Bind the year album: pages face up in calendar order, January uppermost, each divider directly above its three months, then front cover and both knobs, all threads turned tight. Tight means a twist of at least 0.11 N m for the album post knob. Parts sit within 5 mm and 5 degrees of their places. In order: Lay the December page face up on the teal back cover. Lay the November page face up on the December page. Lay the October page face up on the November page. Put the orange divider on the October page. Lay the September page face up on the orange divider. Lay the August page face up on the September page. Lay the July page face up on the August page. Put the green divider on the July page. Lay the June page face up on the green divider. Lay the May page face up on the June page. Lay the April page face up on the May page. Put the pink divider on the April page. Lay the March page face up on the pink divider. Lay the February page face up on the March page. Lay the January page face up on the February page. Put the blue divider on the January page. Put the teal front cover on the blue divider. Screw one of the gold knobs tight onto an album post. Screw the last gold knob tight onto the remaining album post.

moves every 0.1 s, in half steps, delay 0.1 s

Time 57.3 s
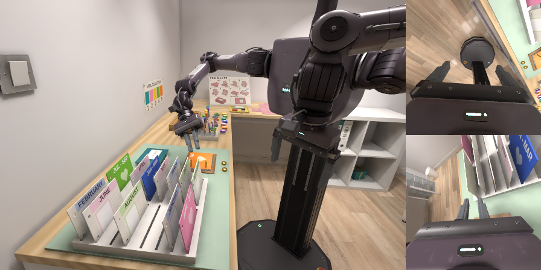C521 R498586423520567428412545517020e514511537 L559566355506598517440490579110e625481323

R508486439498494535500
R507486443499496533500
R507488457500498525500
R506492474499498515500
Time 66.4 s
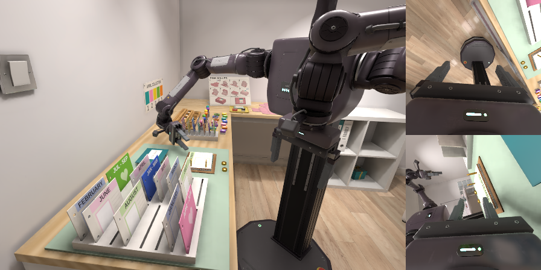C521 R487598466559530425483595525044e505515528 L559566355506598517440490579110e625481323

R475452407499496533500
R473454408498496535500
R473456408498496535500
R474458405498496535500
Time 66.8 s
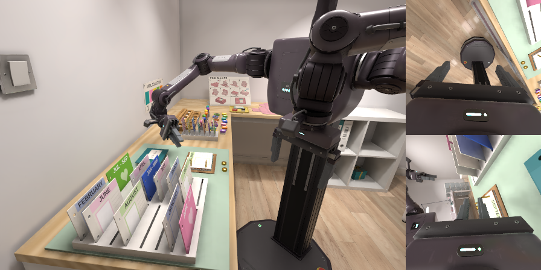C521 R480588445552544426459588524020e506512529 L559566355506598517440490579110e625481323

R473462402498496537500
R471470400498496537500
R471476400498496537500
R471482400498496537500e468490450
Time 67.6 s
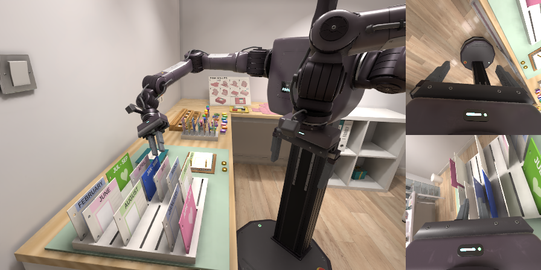C521 R465580401525565428417552518020e494509510 L559566355506598517440490579110e625481323

R471508400498496537500
R469508402498496537500
R471506410498496535500
R480506433498496527500
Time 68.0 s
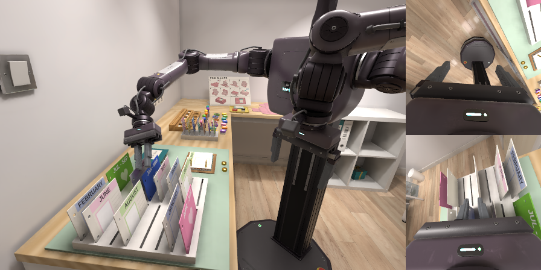C521 R458582380510569428405528514020e490509493 L559566355506598517440490579110e625481323

R488504456498498519500
R493502477500500510500
R496500493
R500500498500500502500
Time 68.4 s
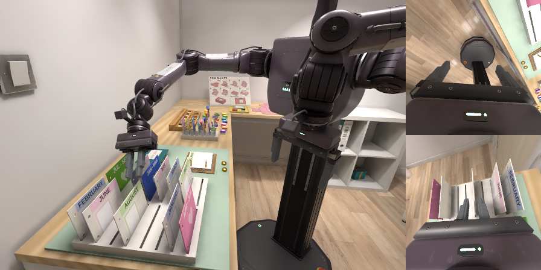C521 R456583373504570428403519513020e489509487 L559566355506598517440490579110e625481323

hold
hold
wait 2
R503498503
hold
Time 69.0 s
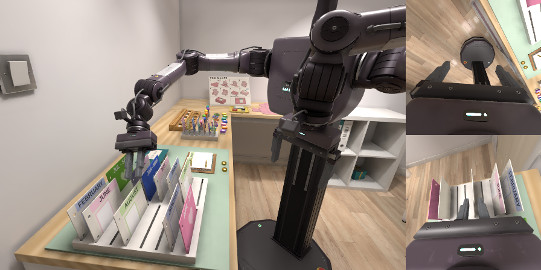C521 R456583373504570429403519513020e489509487 L559566355506598517440490579110e625481323

hold
hold
R502508501
R507520503498500500500
R509534502
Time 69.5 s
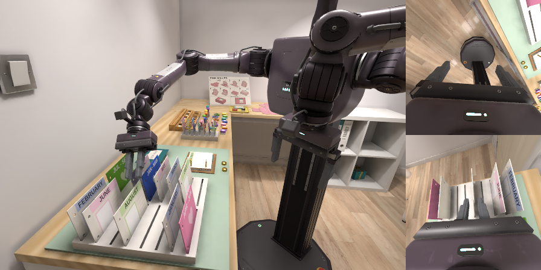C521 R456584373504570428403519513020e489511487 L559566355506598517440490579110e625481323

R509538502
R509534502
R508524500
R506512501
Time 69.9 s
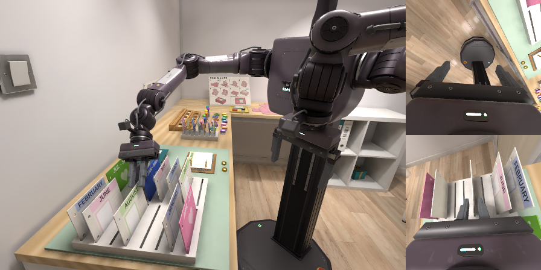C521 R457592373504569428403519513020e489514486 L559566355506598517440490579110e625481323

hold
hold
R502498501500500500480
hold
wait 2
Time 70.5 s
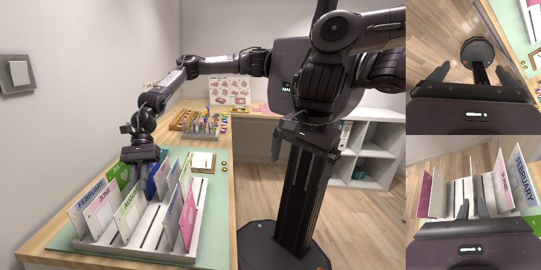C521 R458593373504569428403519513020e489515486 L559566355506598517440490579110e625481323

hold
hold
hold
hold
R499478502
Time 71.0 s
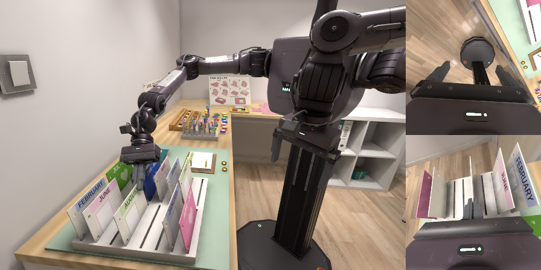C521 R458593373504569428403519513001e489515486 L559566355506598517440490579110e625481323

R494454501
R488424503
R484406504
R482400504e500452502
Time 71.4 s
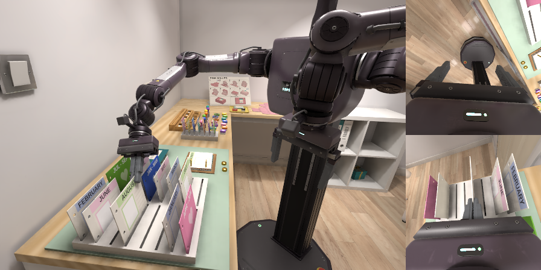C521 R455581373504569428403519513001e489508488 L559566355506598517440490579110e625481323

R488410509
R500428527500500492500
R516448550500502484500
R530464575501502477500
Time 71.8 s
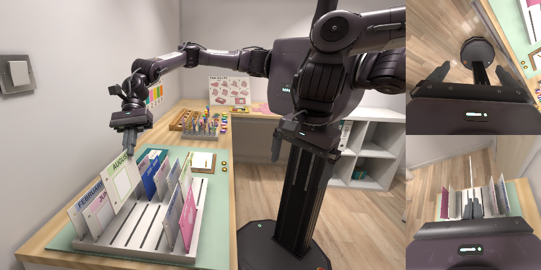C521 R454564378507569428404523513001e490501495 L559566355506598517440490579110e625481323

R542474595501504471500
R548480602501504469500
R548484602501504469500
R548486602501502467500
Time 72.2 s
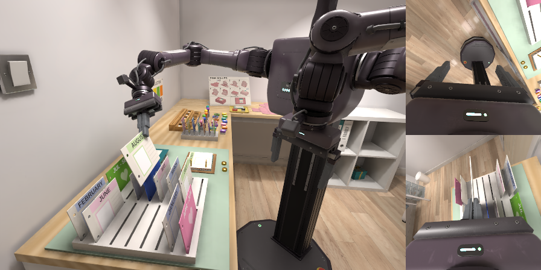C521 R463558398518567428411542516001e496503513 L559566355506598517440490579110e625481323

R548490602501502467500
R548494602501504469500
R549496604503504469500
R549500604503502467500
